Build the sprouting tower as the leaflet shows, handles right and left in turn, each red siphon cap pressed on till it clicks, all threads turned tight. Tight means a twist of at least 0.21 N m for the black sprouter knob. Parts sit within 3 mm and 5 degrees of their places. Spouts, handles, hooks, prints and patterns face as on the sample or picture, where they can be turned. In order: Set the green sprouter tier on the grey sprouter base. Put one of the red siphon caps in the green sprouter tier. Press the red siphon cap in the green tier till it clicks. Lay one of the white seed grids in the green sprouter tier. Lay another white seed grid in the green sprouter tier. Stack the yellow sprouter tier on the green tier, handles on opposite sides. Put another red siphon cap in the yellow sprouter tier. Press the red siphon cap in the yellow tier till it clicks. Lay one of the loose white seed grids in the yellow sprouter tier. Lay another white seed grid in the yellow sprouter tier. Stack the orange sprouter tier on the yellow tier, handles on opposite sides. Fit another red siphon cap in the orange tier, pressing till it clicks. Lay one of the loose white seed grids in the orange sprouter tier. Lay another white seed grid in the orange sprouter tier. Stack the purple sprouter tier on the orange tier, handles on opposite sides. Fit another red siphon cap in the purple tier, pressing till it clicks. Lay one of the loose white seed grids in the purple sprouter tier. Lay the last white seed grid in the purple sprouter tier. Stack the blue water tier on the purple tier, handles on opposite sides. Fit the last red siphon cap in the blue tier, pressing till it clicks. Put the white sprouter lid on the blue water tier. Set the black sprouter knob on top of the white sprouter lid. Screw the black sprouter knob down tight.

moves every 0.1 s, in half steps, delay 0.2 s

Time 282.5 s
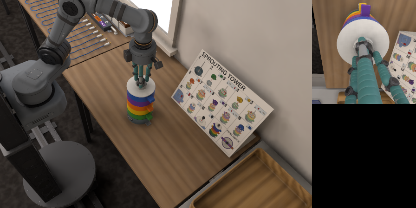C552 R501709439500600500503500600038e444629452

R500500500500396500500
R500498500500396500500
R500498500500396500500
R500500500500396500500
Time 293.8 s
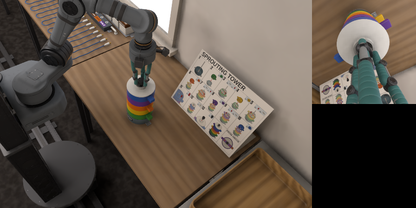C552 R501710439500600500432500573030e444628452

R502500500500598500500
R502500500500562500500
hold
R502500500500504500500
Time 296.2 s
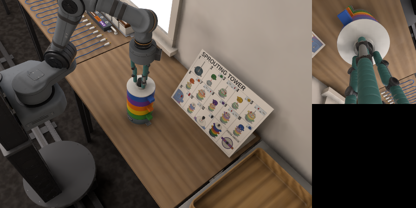C552 R501710439500600500441500419038e444625450

R500500500502388500500
R500500500500390500500
R500500500500390500500e500500500
R500500500500388500500
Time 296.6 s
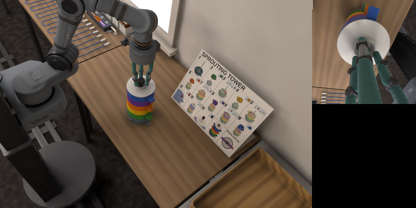C552 R501710439500600500520500402038e444624448

R500500500500390500500
R500500498500390500500
R500500498500390500500
R500500502500390500500
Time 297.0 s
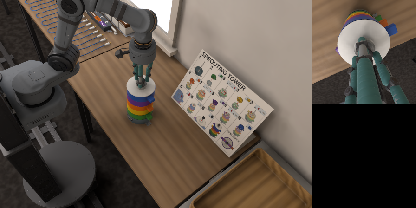C552 R501710439500600500585500448038e444624448

R500500502500390500500
R500500500500398500500
R500500498500436500500
R500500500500476500500
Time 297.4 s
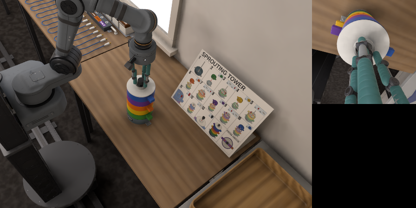C552 R501710439500600500596500528038e444623445

hold
hold
R500500500500504500489
R500500500500514500500
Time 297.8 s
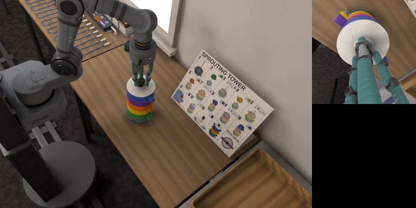C552 R501710439500600500584500554038e444623444

R500500500500550500500
R500500500500588500500
R500500500500604500500
R500500500500606500500
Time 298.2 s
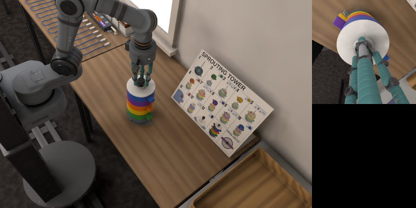C552 R501710439500600500592500539038e444623445

R502500500500608500491
R502500500500608500500
R502500500500606500500
R502500500500606500504
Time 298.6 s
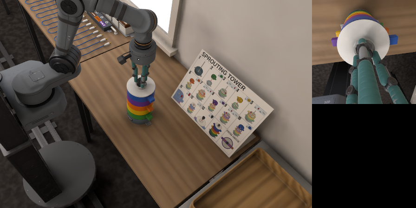C552 R501710439500600500593500462031e444623447

R502500500500608500500
R502500500500608500500
R502500500500608500500
R502500500500608500500
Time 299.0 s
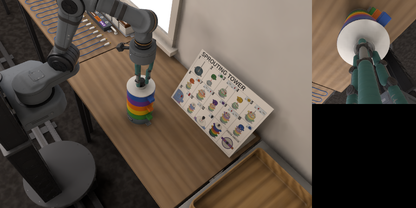C552 R501710439500600500538500407030e444624448

R502500500500608500500
R502500500500606500500
R502500500500606500500
R502500500500608500500
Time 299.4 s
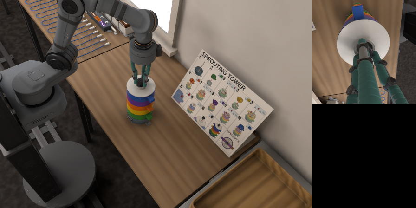C552 R501710439500600500459500409031e444625449

R502500500500608500500e500510510
R502500500500608500500
R500500500498608500500
R502500500498608500500
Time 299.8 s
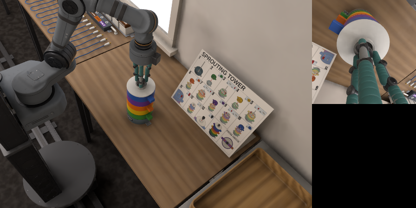C552 R501710439499600501406500465030e444626451

R502500500500606500500
R502500500500608500500
R502500500500608500500
R502500500500600500500
